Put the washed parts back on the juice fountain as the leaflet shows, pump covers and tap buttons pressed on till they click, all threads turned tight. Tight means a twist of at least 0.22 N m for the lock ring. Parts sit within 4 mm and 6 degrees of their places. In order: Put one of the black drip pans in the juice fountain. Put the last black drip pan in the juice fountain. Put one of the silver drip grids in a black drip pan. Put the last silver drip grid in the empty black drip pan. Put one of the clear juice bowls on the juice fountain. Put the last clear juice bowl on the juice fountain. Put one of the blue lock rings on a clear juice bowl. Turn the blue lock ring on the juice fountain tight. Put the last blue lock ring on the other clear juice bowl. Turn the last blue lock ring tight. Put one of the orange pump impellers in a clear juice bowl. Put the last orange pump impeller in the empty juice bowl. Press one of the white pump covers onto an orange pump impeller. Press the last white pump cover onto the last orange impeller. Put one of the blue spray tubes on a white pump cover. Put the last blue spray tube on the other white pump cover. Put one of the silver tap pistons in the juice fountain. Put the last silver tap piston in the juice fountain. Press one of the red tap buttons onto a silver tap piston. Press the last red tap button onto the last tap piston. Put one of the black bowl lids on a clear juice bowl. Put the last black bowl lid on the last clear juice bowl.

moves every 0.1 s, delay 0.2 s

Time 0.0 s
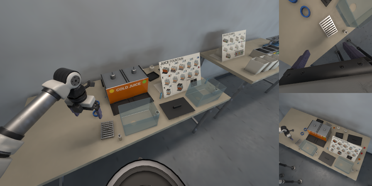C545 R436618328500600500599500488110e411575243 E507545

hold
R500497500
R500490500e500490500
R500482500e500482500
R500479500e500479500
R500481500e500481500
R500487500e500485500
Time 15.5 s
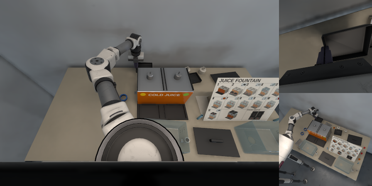C558 R492661411500600500600500498002e458584330 E500558

R500456496
R500451491
R501449484500499500500
R502451476
R502456469
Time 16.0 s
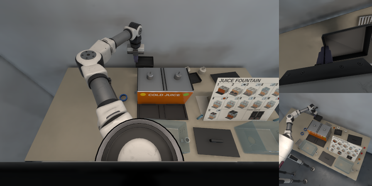C558 R492641408500600500600500498002e454575328 E500558

R502461463
R503465459
R504469455e476484476
R503474452499499499500e476486474
R503478450e478488474
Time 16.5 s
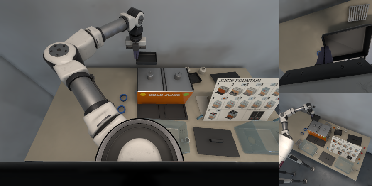C558 R493619389500600501600500498002e441561318 E500558

R504482449
R504486447
R504490446499499500500
R504494446
R505499446
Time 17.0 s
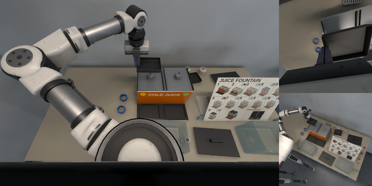C558 R495608362500600501600500499002e429553303 E500558

R505504446
R504512451
R503520459
R503525470
R502528479500499499500
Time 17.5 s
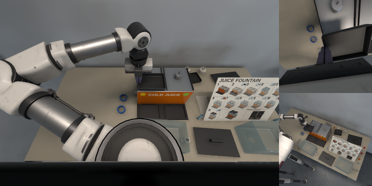C558 R498611334500600501600500500002e420552289 E500558

R501530487
R501532492
R501533496
R501533498
R500533500
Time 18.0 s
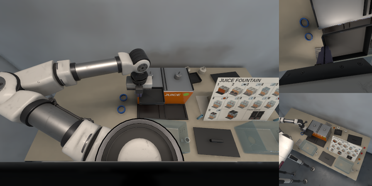C558 R499627325501600500600499501002e417559286 E500558

R500533500
R501532500500500500500
R500532500
R500533500
R500533500
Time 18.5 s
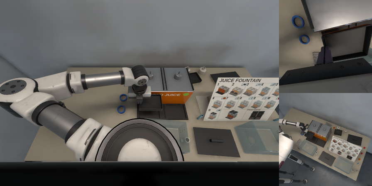C558 R499646324500600500600500501002e418568289 E500558

R500533500
R500532500
R500529500e503521502
R500524500
R500514500
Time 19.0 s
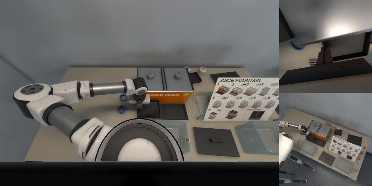C558 R499664324500600500600500501002e419577291 E500558

hold
hold
hold
hold
R503504502506500496500
R505508504511500493500
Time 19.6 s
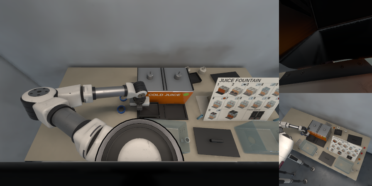C558 R499669324500600500600500501002e419582292 E500558

R504508502509500494500
R502506500505501497500
R501506500
R499506500501500500500
R499504500
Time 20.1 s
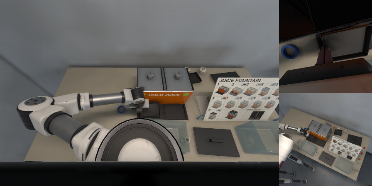C558 R500673325508599513600492499002e417586285 E500558

R500502500
hold
hold
hold
R498500498
R496500496
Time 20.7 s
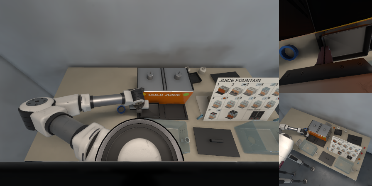C558 R500675325507599513600492500002e417587285 E500558

R496500496
R498500497499500500500
R499502498496500502500
R500504498492500505500
R500505499491500506500
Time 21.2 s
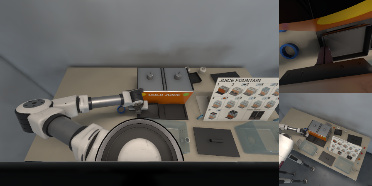C558 R499675324507599513600492500002e416587283 E500558

R500506499492500505500
R500505500
R500505500
hold
R500504500
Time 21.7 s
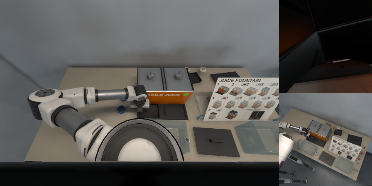C558 R499676325500600501600500501002e420586293 E500558

hold
R500504500501500500500
hold
R500502500
R500500501501500500515
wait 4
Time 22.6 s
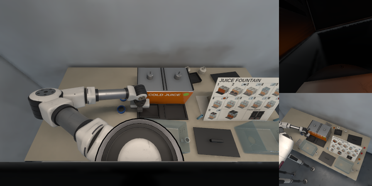C558 R499676325500600501600500500010e421586293 E500558

hold
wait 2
R500486500e499495498
R500471500500500500503e496486496
R501459500e496477497
R502453502e498474499
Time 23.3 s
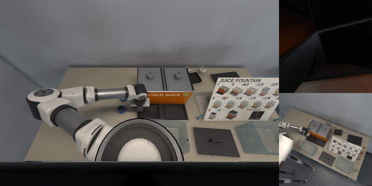C558 R499672325500600501600500500017e420585292 E500558

R505450507
R509450512500499500500
R514453518500498500500
R518458524500498500500
R522463529499498500500
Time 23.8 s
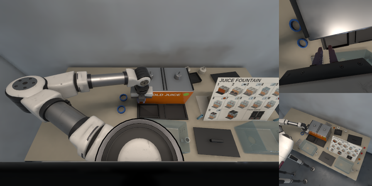C558 R502646329500600502600500502020e420571293 E500558

R526467533499497500500
R528471536500497500500
R528475537501497500500
R529478538500497500500
R530480538500497499500
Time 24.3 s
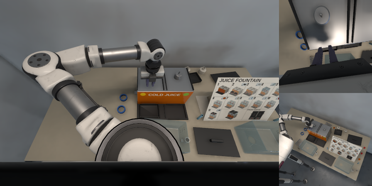C558 R515627346500600501600500506020e431561308 E500558

R530483540
R530487541501498500500
R531490541501497500500
R532493541500497500500
R532497542500497500500
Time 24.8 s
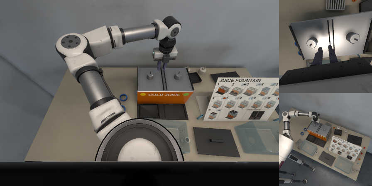C558 R532618368500600501599499511020e450558324 E500558

R532500542501497500500
R531504542501497500500
R530510541501497500500
R527521537501497500500
R523533532501498500500
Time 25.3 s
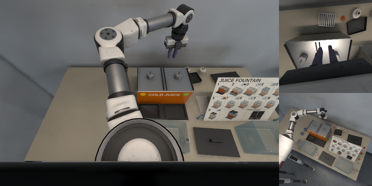C558 R549617390500600500599500517020e474559335 E500558

R515543522501499500500
R509550513501499500500
R503552507
R500550502
R499540500
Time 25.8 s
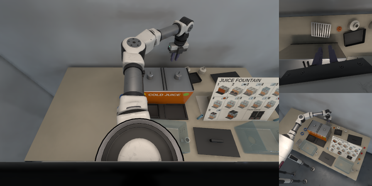C558 R558638403500600500598500520020e493570340 E500558

R499529500
R500515500
hold
hold
hold
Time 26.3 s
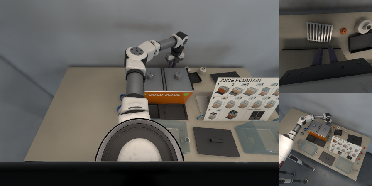C558 R558654403500600501598500520020e495580340 E500558

hold
B499497500
B499492500
B500486500
B500480500
B500475500
B499471500
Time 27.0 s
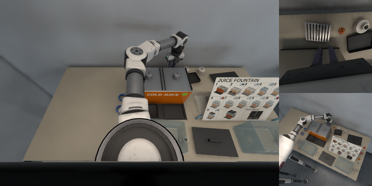C558 R558654403500600501598500520020e495580340 E500558

B499467500
B499464500
B500461501
B500459501
B499459500
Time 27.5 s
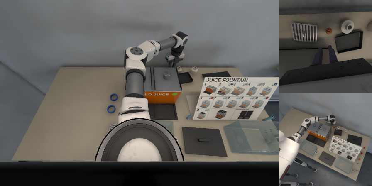C558 R558654403500600501598500520020e495580340 E500558

B499459500
B499460500
B499461500
B499464500
B500467501
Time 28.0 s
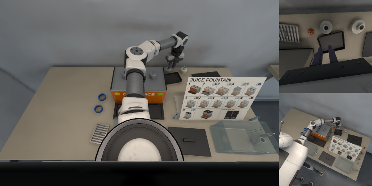C558 R558654403500600501598500520020e495580340 E500558

B500471501
B500476500
B499481500
B499486500
B500492500
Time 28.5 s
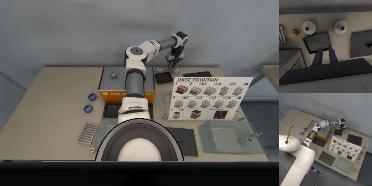C558 R558654403500600501598500520020e495580340 E500558

hold
hold
hold
hold
hold
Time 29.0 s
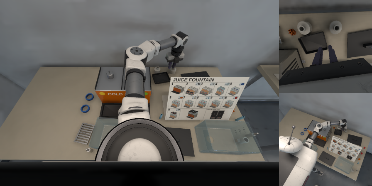C558 R558654403500600501598500520020e495580340 E500558

hold
hold
R501508499500499500500
R502518499
R502525499500499500500
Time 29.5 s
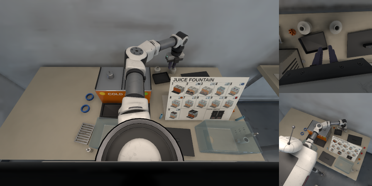C558 R558654403500600501598500520020e495580340 E500558

R502527500500499500500
R501523500500499500500
R500517499
R500508500
R500503500
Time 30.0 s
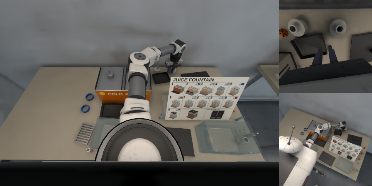C558 R559667402500600500598500522020e498586339 E500558

hold
hold
R499511499
R498521498
R499524498
R500520499
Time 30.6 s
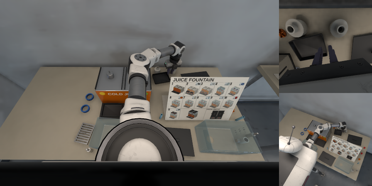C558 R559670402500600501598500522020e498588339 E500558

R500512499
hold
hold
R499500500500500500480
hold
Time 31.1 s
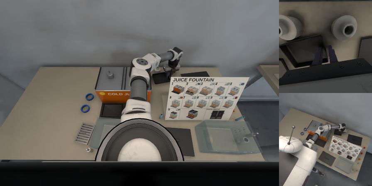C558 R558678402500600501598500522020e500593338 E500558

hold
hold
hold
hold
hold
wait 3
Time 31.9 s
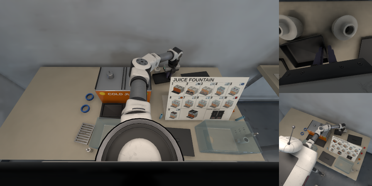C558 R558678402500600501598500522009e500593338 E500558

hold
hold
R500487500
R500472501
R500459501
R501453499
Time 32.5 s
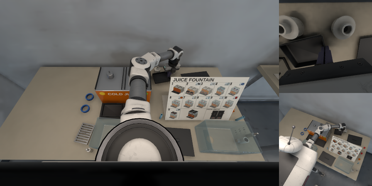C558 R558675402500600501598500522002e499591338 E500558

R500449500
R499449500
R497449498
R494449497500501500500
R489451495500502500500
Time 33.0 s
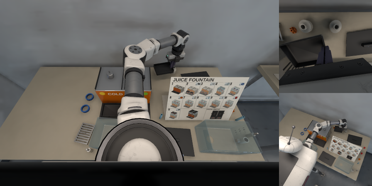C558 R558648402500600501598500522002e494578340 E500558

R482453492500502500500
R476457489500503500500
R472460486499504500500
R469465485499504500500
R468471484500504500500
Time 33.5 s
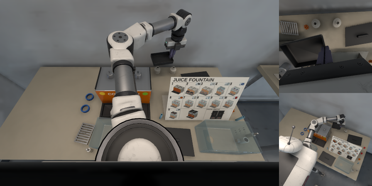C558 R549623397501600502598499518002e482564338 E500558

R473478487500504500500
R480484490
R490493495
R497498499500501501500
hold
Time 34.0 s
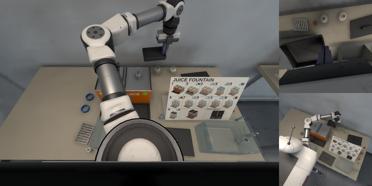C558 R535610390501600501599499512002e466555332 E500558

R500500500500500500500
R500500500 B499500500
B493502500
B482504500
B469507500
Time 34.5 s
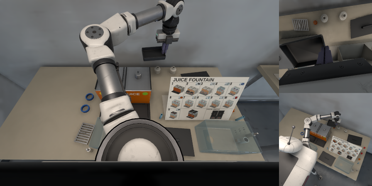C558 R535610390501600501599499512002e466555332 E500558

B457509500
B448511499
B443513499
B440513500
B439513500
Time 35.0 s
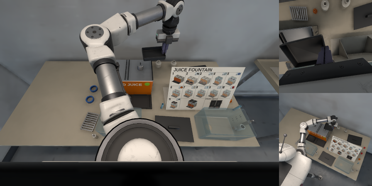C558 R535610390501600501599499512002e466555335 E500558

B442512500
B448511499
B457510500
B468508500
B480504500
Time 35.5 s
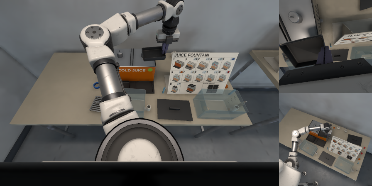C558 R535610391501600502599499511002e466555335 E500558

B492501500
hold
hold
hold
hold
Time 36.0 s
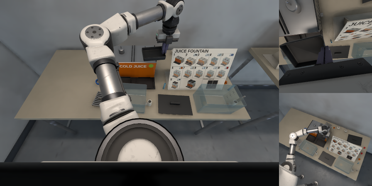C558 R535610390501600501599499512002e465555331 E500558

hold
hold
R490507495500503500500
R481515491500506500500
R478524490500507500500
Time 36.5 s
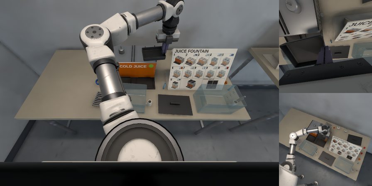C558 R535610390501600501599499511002e466555332 E500558

R480530491499506501500
R486532493499504501500
R492532496500502500500
R497532498
R499533499
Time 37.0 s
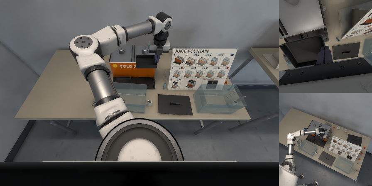C558 R525625386500600501600500501002e455561328 E500558

R500533500
R500533500
R500532500
R500532500
R500533500
